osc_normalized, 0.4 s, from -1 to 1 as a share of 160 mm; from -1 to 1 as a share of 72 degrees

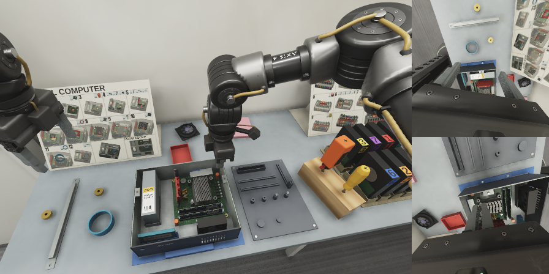R 492 -63 145, 0 0 -100, -99 -12 0, 8. L 430 311 306, 0 0 -100, 97 -23 0, 87. Base. Head -3 47. Camera 130 -3 649, 68 -4 -73, -5 -100 0

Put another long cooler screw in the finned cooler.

[0.046, 0.116, -0.329, 0.000, 0.000, 0.000, 0.90, 0.000, 0.000, 0.000, 0.000, 0.000, 0.000, -0.59, 0.000, 0.000, 0.000, 0.000, 0.000]
